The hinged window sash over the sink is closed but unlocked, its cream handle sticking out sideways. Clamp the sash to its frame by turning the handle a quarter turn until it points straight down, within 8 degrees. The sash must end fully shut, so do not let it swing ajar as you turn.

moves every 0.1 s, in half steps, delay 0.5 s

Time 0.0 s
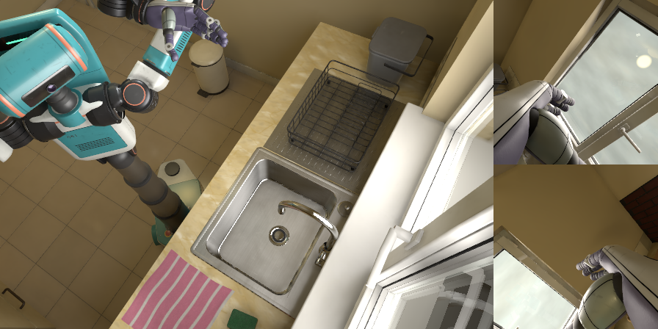C564 R346633297599510495495500400093t515490622i521603619m504605623r487605619l472601598e256698319 L462639386545525414413490452093t515510622i521397619m504395623r487394619l472399598e448675472

hold
Lt507496501i500497499m500499500
Lt534477501i501491496m500490498r500496499
Lt556447489i503477487m500481494r498486493l497496497
Lt553421470i505470479m500465482r497476485l494491493
Lt518411454i505473478m500469481r496470477l491485487
Lt487430459r497477480l491485485
Lt477461477i501493492m501490491r498487487
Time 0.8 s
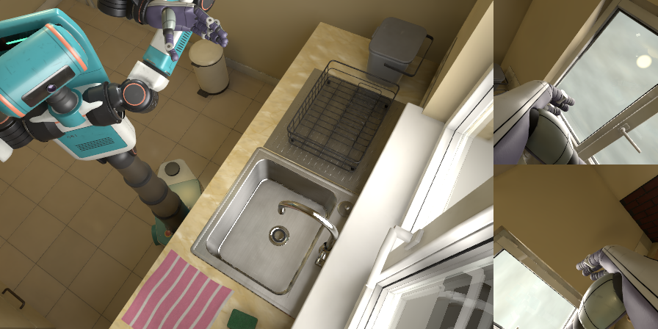C564 R346633297599510496495500400093t515490622i521603619m504605623r487605619l472601598e256698319 L462639386545525414413490452093t516509622i521396619m504395623r487394619l472399598e448675472

Lt488487492i500498498m501494494r499496495
Lt492496500i500499499m500495495r499499498
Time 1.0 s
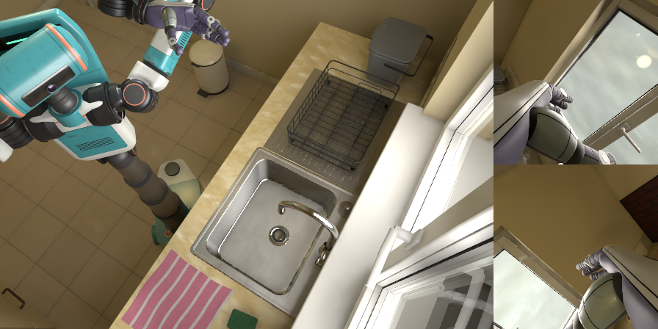C564 R346633297599510496495500400093t515490622i521603619m504605623r487605619l472601598e256698319 L462639386545525414413490452090t546491623i522387615m504386621r487390618l471398598e448675472

L504504490504502498500r499499498
L513510475510502494500m500498498r500499499
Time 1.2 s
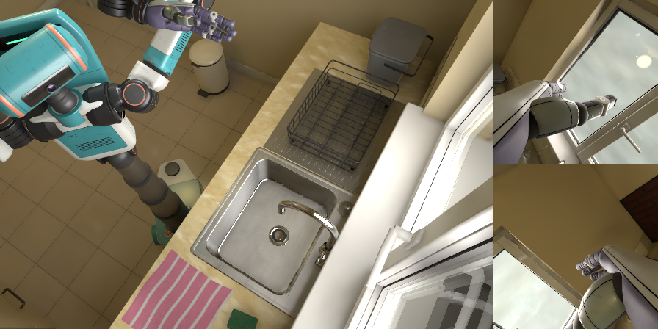C564 R346633297599510496495500400093t515490622i521603619m504605623r487605619l472601598e256698319 L462639386545525414413490452056t580436598i526367600m504363609r485372606l466390592e448675472

L527518454517504489500t498499499
L535524433524508484500t501500499
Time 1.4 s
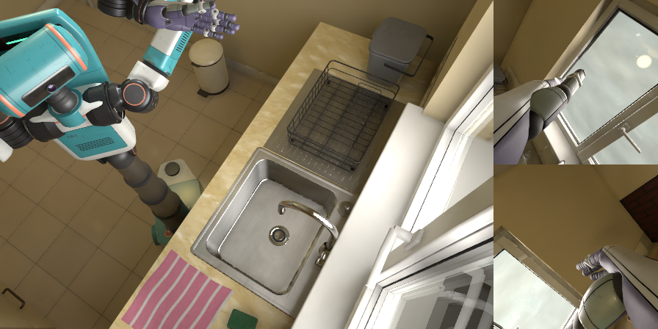C564 R346633297599510496495500400093t515490622i521603619m504605623r487605619l472601598e256698319 L462639386545525414413490452027t563400576i527361594m504356602r483360595l461381583e448675472

L540528425527508482500t500499499
L540528423527508482500r500500499
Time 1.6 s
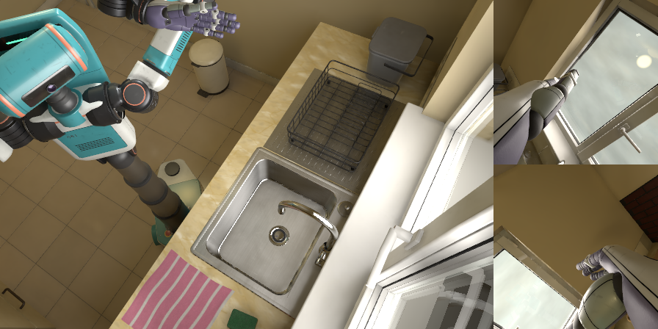C564 R346633297599510496495500400093t515490622i521603619m504605623r487605619l472601598e256698319 L462639386545525414413490452027t559398575i527360593m505352599r483359594l460380581e448675472

R499498503 L540528423527508482500
L538528426527508482500t501500500r499500500
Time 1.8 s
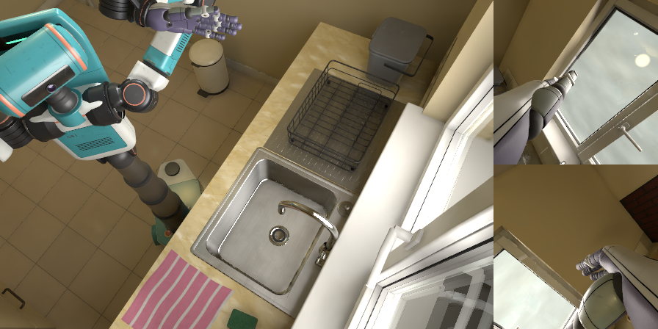C564 R346633297599510496495500400093t515490622i521603619m504605623r487605619l472601598e256698319 L464640383545527415413493452027t556397576i527360593m504351597r482358592l460380581e449674471

L540530425527510482500t501500500r500500501
L540530425527510482500
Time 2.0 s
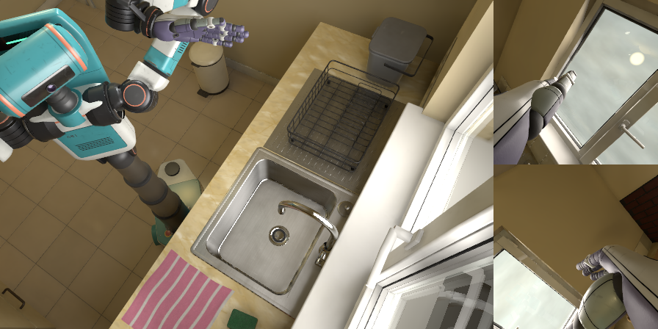C564 R346633297599510495495500400093t515490622i521603619m504605623r487605619l472601598e256698319 L467643376544532416411503454026t555396575i527360593m504350597r483358593l460380581e451673467

L540528425527508482500t501500500
L538528424526508480500t499500500r500500499e508470451
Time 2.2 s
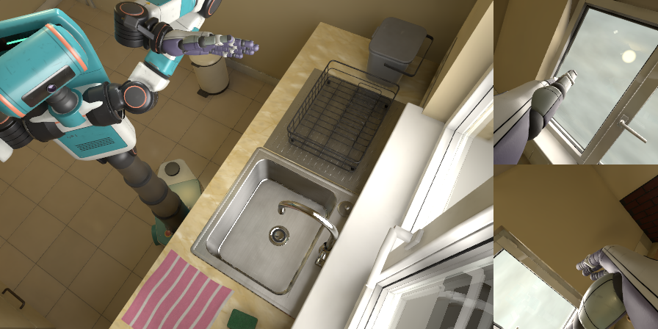C564 R346633297599510495495500400093t515490622i521603619m504605623r487605619l472601598e256698319 L472646367544538419410514458026t556396574i527360593m505350597r483358593l460380581e454671463

L538528424525508481500e507470449
L538528424525508483500e507474445
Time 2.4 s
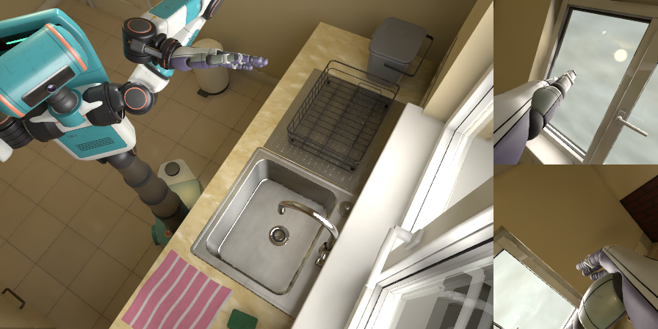C564 R346633297599510495495500400093t515490622i521603619m504605623r487605619l472601598e256698319 L476650359544543422410525463026t556396574i527360593m505350597r482358592l460380581e456668458

L540528425527508482500t499500500e506476441
L540528423527508482500t499499500r500501500e504476438
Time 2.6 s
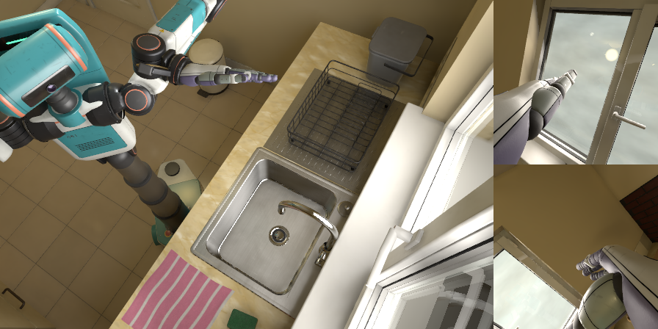C564 R346633297599510495495500400093t515490622i521603619m504605623r487605619l472601598e256698319 L481653350545549425411535470027t557396574i527360593m505350597r482358593l460380581e458666453

L538526424526510480500t501500500e505478435
L538526424526510480500e502480432
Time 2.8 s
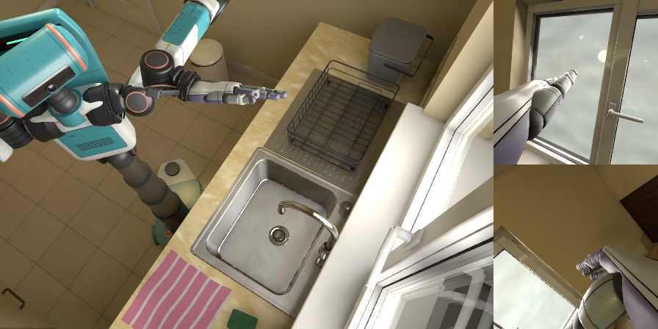C564 R346633297599510495495500400093t515490622i521603619m504605623r487605619l472601598e256698319 L485657341546553429413544477027t558397574i527360593m505350597r483358593l460380581e459662447

L538528424525508483500t499500500e505486429
L538528424525508483500t499500500r500500501e517506426
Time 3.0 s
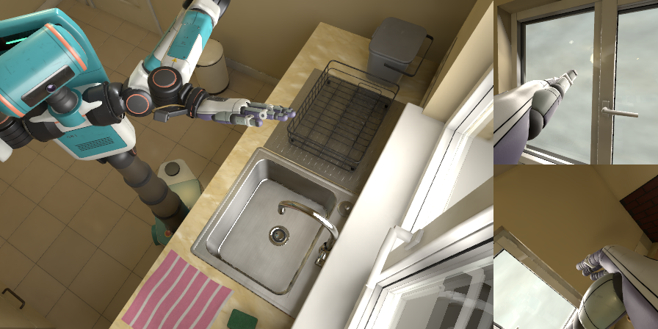C564 R346633297599510495495500400093t515490622i521603619m504605623r487605619l472601598e256698319 L489661333548557433416552484027t557397574i527360593m505350597r482358592l460380581e460659441

L538526424526508480500e515508427
L537528426526510480500r500499500e515512427
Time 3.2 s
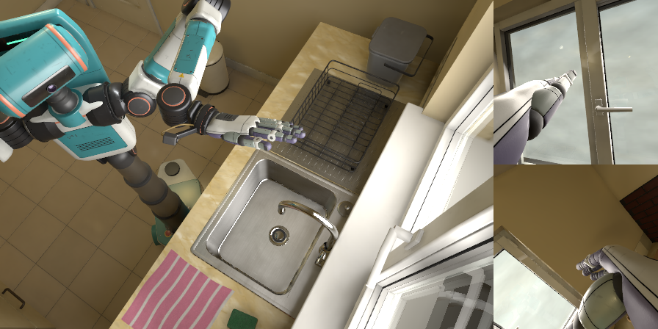C564 R346633297599510495495500400093t515490622i521603619m504605623r487605619l472601598e256698319 L494664324550561439419559493026t556396574i527360593m505350597r482358592l460380581e460657434

R498498505 L533522434524508484500e514514434
R500500500 L532522441520506485500e509516442
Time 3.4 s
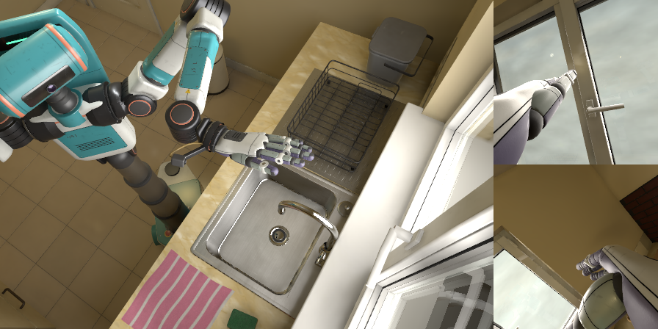C564 R346633297599510495495500400093t515490622i521603619m504605623r487605619l472601598e256698319 L498667316552564443424565503027t557396574i527360593m505350597r483359592l460380581e460654426

R503500497 L526516453514506488500e509520455
L519510466510504492500r500500499e509518468
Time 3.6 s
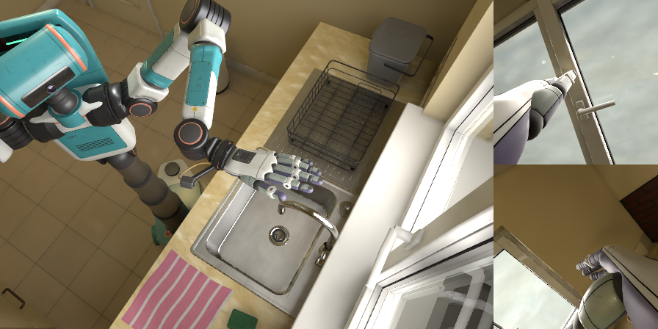C564 R346633297599510495495500400093t515490622i521603619m504605623r487605619l472601598e256698319 L503671306555566449429569512026t555396574i527360593m505350597r483359592l460380581e462654417

R500498506 L512504486505502496500
L501498497
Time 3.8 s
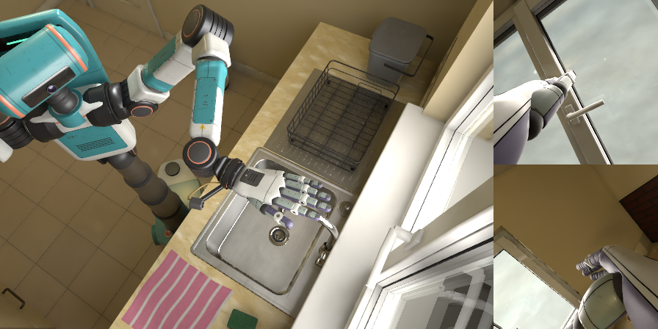C564 R345633298599510495495500400093t515490622i521603619m504605623r487605619l472601598e256698319 L507675298558567454435572523026t556396574i527360593m505350597r483359593l460380581e463655409

L496498495
hold
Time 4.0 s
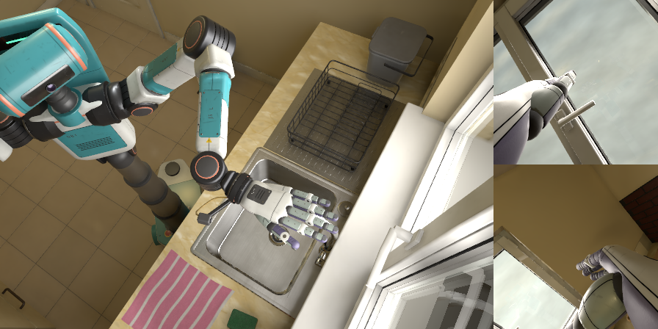C564 R345633298599510495495500400093t515490622i521603619m504605623r487605619l472601598e256698319 L510677291561567458440574530026t556396574i527360593m505350597r482358592l460380581e464657402

L500500500
L501498502500500500500
